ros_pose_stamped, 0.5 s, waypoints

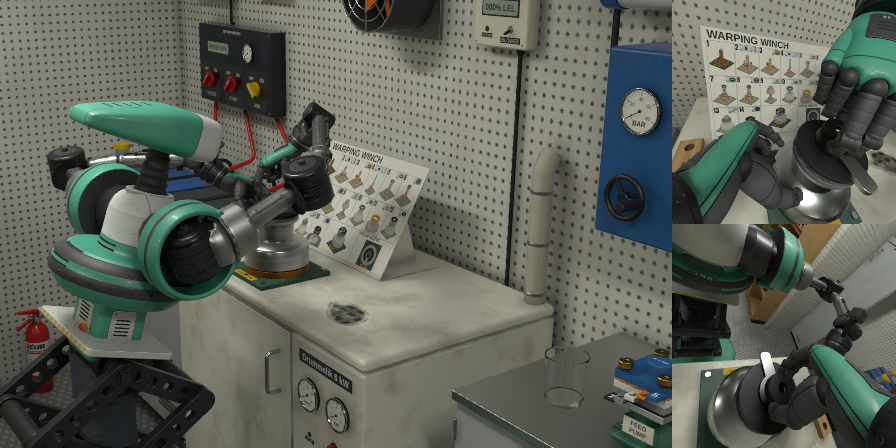R 476 103 1010, -1 1 -100, -76 65 1, 41, tips 15 18 124, 24 74 125, 6 74 125, -10 42 56, -22 42 51. L 477 174 946, -2 -72 -70, -100 1 2, 44, tips 15 -6 124, 15 -87 125, 7 -43 74, -10 -40 66, -21 -39 60. Base. Camera -661 -1765 1595, 55 78 -29, 82 -58 0
right_pose: {position: {x: 0.4763, y: 0.1029, z: 1.0095}, orientation: {x: 0.421, y: -0.907, z: -0.004, w: 0.003}}
right_gripper: {position: 0.0410}
right_thumb: {thumb_x: 0.0153, thumb_y: 0.0178, thumb_z: 0.1241}
right_index: {index_x: 0.0236, index_y: 0.0738, index_z: 0.1254}
right_middle: {middle_x: 0.0062, middle_y: 0.0739, middle_z: 0.1251}
right_ring: {ring_x: -0.0100, ring_y: 0.0423, ring_z: 0.0561}
right_little: {little_x: -0.0217, little_y: 0.0417, little_z: 0.0513}
left_pose: {position: {x: 0.4771, y: 0.1741, z: 0.9461}, orientation: {x: 0.651, y: -0.652, z: 0.267, w: 0.283}}
left_gripper: {position: 0.0444}
left_thumb: {thumb_x: 0.0147, thumb_y: -0.0059, thumb_z: 0.1241}
left_index: {index_x: 0.0153, index_y: -0.0872, index_z: 0.1251}
left_middle: {middle_x: 0.0065, middle_y: -0.0435, middle_z: 0.0742}
left_ring: {ring_x: -0.0095, ring_y: -0.0401, ring_z: 0.0657}
left_little: {little_x: -0.0213, little_y: -0.0390, little_z: 0.0598}
base: {forward: 0.0000, left: 0.0000, turn_left: 0.000}

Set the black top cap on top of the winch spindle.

right_pose: {position: {x: 0.4778, y: 0.1034, z: 1.0090}, orientation: {x: 0.146, y: -0.989, z: -0.005, w: -0.002}}
right_gripper: {position: 0.0266}
right_thumb: {thumb_x: 0.0160, thumb_y: 0.0326, thumb_z: 0.1215}
right_index: {index_x: 0.0227, index_y: 0.0664, index_z: 0.1243}
right_middle: {middle_x: 0.0061, middle_y: 0.0670, middle_z: 0.1233}
right_ring: {ring_x: -0.0104, ring_y: 0.0418, ring_z: 0.0565}
right_little: {little_x: -0.0210, little_y: 0.0408, little_z: 0.0521}
left_pose: {position: {x: 0.4771, y: 0.1740, z: 0.9464}, orientation: {x: 0.650, y: -0.652, z: 0.268, w: 0.283}}
left_thumb: {thumb_x: 0.0147, thumb_y: -0.0060, thumb_z: 0.1241}
left_index: {index_x: 0.0153, index_y: -0.0872, index_z: 0.1250}
left_middle: {middle_x: 0.0065, middle_y: -0.0435, middle_z: 0.0744}
left_ring: {ring_x: -0.0096, ring_y: -0.0403, ring_z: 0.0653}
left_little: {little_x: -0.0207, little_y: -0.0387, little_z: 0.0594}
